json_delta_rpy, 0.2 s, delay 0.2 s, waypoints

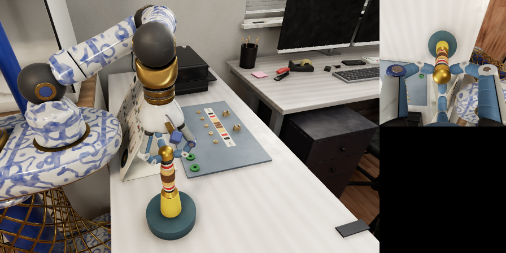R 336 -256 237, 0 0 -100, -92 40 0, 33, tips 0 -26 133, 21 11 133, -21 11 133. Base. Camera 284 -670 607, 21 79 -57, 96 -27 -1

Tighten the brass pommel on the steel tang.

{"arm": {"position": {"x": 0.3, "y": 0.8, "z": 0.1}, "rotation": {"roll": 0.1, "pitch": 0.1, "yaw": 0.3}, "grip": 0.29, "thumb": {"thumb_x": 0.0, "thumb_y": -2.9, "thumb_z": -1.0}, "index": {"index_x": 3.8, "index_y": 3.2, "index_z": -0.8}, "middle": {"middle_x": -2.9, "middle_y": 1.8, "middle_z": -1.0}}, "base": {"forward": 0.4, "left": 0.3, "turn_left": -0.1}}
